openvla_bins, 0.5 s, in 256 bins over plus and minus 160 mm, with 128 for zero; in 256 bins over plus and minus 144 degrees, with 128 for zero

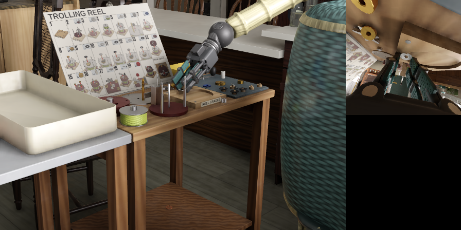R 31 -106 1619, -58 73 -37, 72 24 -65, 26. Camera 473, 1 -95 -33

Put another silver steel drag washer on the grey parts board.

177 101 130 132 123 123 52
